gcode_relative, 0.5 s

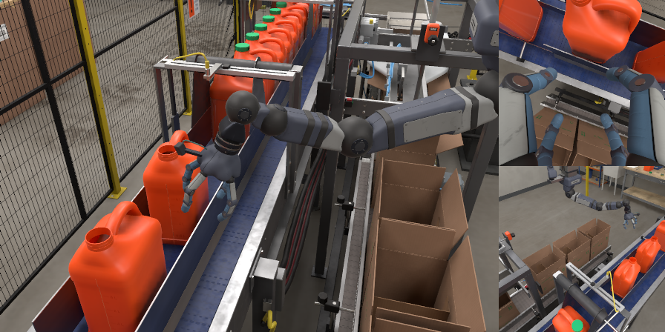R -294 608 897, -16 34 -93, 90 -32 -28, 103, tips 0 -60 147, 59 0 147, 0 59 147, -59 0 147. Base. Camera -1055 241 1538, 79 27 -55, 31 -95 -1

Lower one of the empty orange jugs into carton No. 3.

G91 G1 X0.0 Y0.0 Z0.0 A0.0 B0.0 C0.0 S103.7
M100 (base) -98.9 77.8 -8.8
